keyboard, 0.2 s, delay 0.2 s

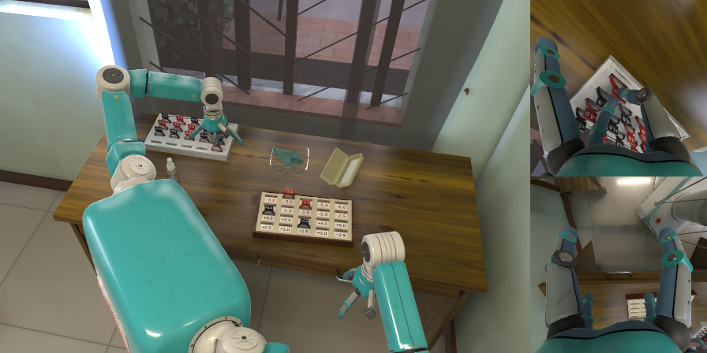R 239 1016 519, 0 100 0, -53 0 85, 126, tips 0 -73 123, 72 0 123, 0 72 123, -72 0 123. L -165 1127 1165, 0 100 0, -19 0 -98, 0, tips 0 7 123, 91 0 113, 0 -6 123, -90 0 114. Base. Camera 1197, 0 75 67, 100 0 0

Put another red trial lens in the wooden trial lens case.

L> d8 r26 s4 index -4 0 2 ring 2 0 1
